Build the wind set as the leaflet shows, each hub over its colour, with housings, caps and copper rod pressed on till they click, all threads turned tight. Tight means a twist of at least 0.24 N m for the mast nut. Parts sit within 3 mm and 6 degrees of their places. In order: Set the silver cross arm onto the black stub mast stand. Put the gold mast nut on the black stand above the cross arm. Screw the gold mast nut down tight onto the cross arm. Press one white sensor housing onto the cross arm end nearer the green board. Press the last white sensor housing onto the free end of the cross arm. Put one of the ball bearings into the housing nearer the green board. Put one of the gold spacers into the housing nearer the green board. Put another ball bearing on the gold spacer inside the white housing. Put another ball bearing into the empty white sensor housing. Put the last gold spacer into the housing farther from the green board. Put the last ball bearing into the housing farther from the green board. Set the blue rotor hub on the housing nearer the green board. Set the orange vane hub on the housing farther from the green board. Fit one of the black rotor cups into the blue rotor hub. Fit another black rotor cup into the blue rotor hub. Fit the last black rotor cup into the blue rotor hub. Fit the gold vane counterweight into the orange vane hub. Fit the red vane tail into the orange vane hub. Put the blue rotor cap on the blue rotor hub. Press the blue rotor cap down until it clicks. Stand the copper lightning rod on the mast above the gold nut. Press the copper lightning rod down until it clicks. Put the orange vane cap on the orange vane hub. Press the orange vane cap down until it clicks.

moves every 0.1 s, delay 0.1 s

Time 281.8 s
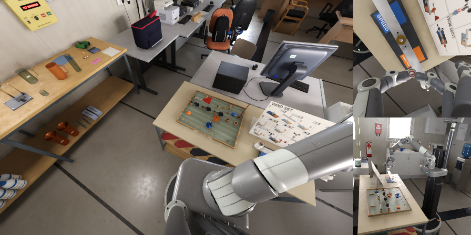C557 R712682286505600503587494549013t500481658i530610668m500517660r470610668e623563283

R545500475i500499501m500496498r500499501
R539510478501500499500t500503499i500497502m500495498r500497502
R531519483t500503498i500494504r500494504
R520518490t500504498i500493504m500494497r500493504
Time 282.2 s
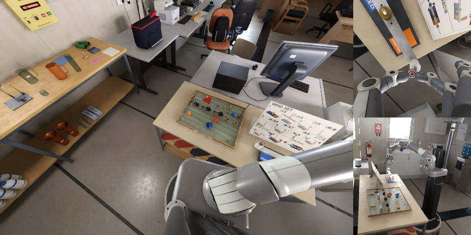C557 R731683275505600504587493549013t500481658i530609668m500517660r470609669e635580275

R511512495500500498500i500492505r500493504
R504505498t500503498i500493504m500495498r500494503
Rt500502499i500498501m500497499r500498501
R500500501i500504498r500503498
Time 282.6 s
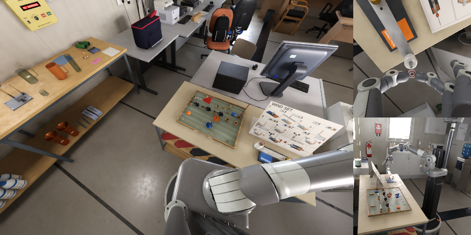C557 R737689272507600504587492549013t500481658i530601674m500517660r470601673e639589271

Ri500507496r500507496
Ri500508496r500507496
hold
Ri500504497r500504498
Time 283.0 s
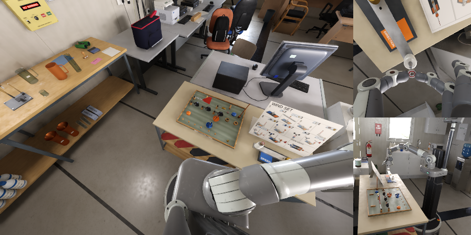C557 R737689272507600504587492549013t500481658i530606671m500517660r470606670e639589272

hold
hold
R499500500500500501500
R498500502499499503500
